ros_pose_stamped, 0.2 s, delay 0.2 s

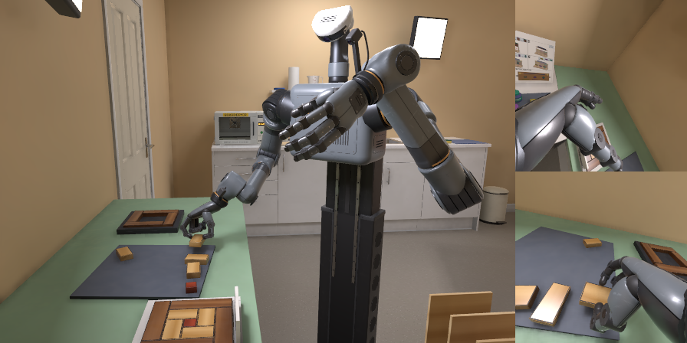R 373 -332 50, 33 19 -92, 40 -91 -4, 19, tips 17 21 108, 26 70 109, 6 44 69, -13 40 60. L 585 180 469, 25 -87 -43, -84 -42 35, 96, tips 17 13 122, 29 -106 123, 6 -107 125, -18 -107 121. Base. Camera 1163 552 524, -77 -61 -20, -62 78 0
right_pose: {position: {x: 0.3727, y: -0.3322, z: 0.0504}, orientation: {x: -0.961, y: -0.198, z: -0.184, w: 0.060}}
right_gripper: {position: 0.0192}
right_thumb: {thumb_x: 0.0166, thumb_y: 0.0212, thumb_z: 0.1082}
right_index: {index_x: 0.0260, index_y: 0.0698, index_z: 0.1094}
right_middle: {middle_x: 0.0056, middle_y: 0.0440, middle_z: 0.0687}
right_ring: {ring_x: -0.0133, ring_y: 0.0405, ring_z: 0.0605}
left_pose: {position: {x: 0.5846, y: 0.1798, z: 0.4686}, orientation: {x: 0.763, y: -0.367, z: 0.354, w: 0.397}}
left_gripper: {position: 0.0960}
left_thumb: {thumb_x: 0.0168, thumb_y: 0.0126, thumb_z: 0.1220}
left_index: {index_x: 0.0291, index_y: -0.1060, index_z: 0.1235}
left_middle: {middle_x: 0.0056, middle_y: -0.1069, middle_z: 0.1246}
left_ring: {ring_x: -0.0180, ring_y: -0.1070, ring_z: 0.1210}
base: {forward: 0.0000, left: 0.0000, turn_left: 0.000}

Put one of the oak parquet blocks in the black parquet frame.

right_pose: {position: {x: 0.3733, y: -0.3339, z: 0.0521}, orientation: {x: -0.961, y: -0.198, z: -0.185, w: 0.060}}
right_gripper: {position: 0.0042}
right_thumb: {thumb_x: 0.0180, thumb_y: 0.0303, thumb_z: 0.1058}
right_index: {index_x: 0.0252, index_y: 0.0603, index_z: 0.1056}
right_middle: {middle_x: 0.0056, middle_y: 0.0440, middle_z: 0.0650}
right_ring: {ring_x: -0.0133, ring_y: 0.0415, ring_z: 0.0578}
left_pose: {position: {x: 0.5847, y: 0.1796, z: 0.4689}, orientation: {x: 0.763, y: -0.367, z: 0.354, w: 0.397}}
base: {forward: -0.0003, left: 0.0000, turn_left: 0.000}
